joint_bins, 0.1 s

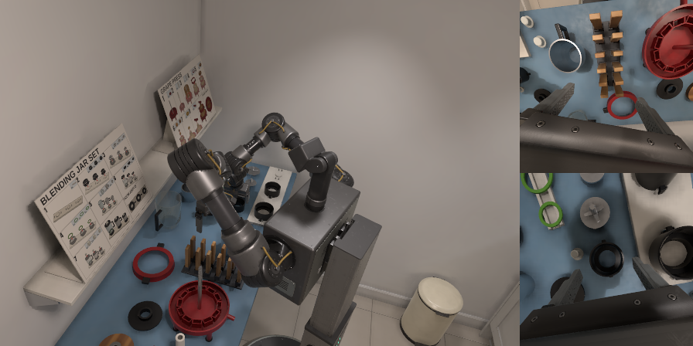R joints 102 21 -128 102 -72 -5 61, 530 -281 78, 11 -32 -94, -95 -32 0, 90. L joints 138 6 -126 122 -41 27 -158, 411 80 271, 0 0 -100, 0 100 0, 110. Torso joints 783. Base. Camera -281 976 1364, 39 -70 -60, -83 -55 10

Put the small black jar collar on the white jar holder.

124 128 127 125 130 126 126 209 128 128 128 128 128 128 128 255 128 128 128 128
